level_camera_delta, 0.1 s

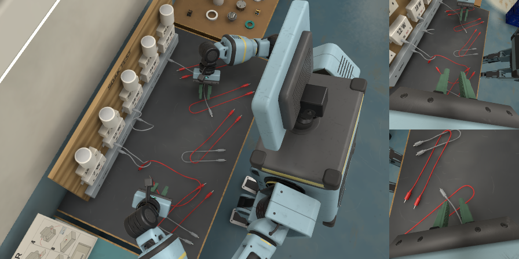R 60 1376 696, -6 86 -51, -99 0 10, 24. L -98 1154 240, 18 77 61, 95 2 -30, 24. Base. Camera 1446, 1 93 36, 100 -1 0

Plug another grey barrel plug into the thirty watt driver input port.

R516506479502469500500 L500500500
